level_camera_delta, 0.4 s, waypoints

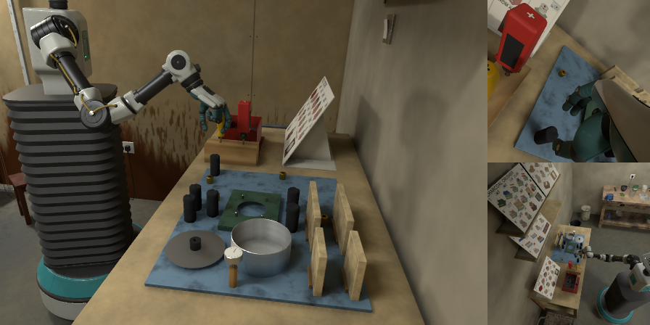R -84 339 1052, 0 100 -1, 98 0 -21, 44, tips 15 17 125, 23 76 126, 6 76 126, -10 40 67, -22 39 60. Base. Camera 505, 1 40 92, 100 -3 0

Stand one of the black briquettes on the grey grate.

R503561479502491500501t500500500i500500500m500500500r500500499l500500500 B500500500
